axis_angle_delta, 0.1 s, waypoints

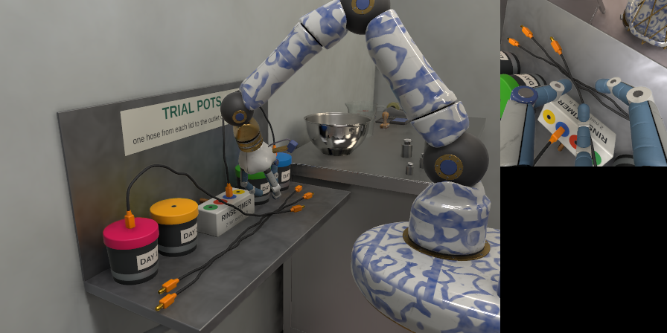R 479 -39 115, -6 -47 -88, 4 88 -47, 37, tips 0 -26 146, 23 13 147, -23 13 146. Base. Camera 1 855 484, 49 -82 -29, -86 -51 -2

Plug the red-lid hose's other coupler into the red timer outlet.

position: -1.1 -10.7 -4.3; rotation: -0.74 0.12 -0.67 15.3; gripper: 3.7; thumb: 0.0 0.0 0.0; index: -0.1 0.0 0.0; middle: -0.1 -0.1 0.1
base: 0.0 0.0 0.0
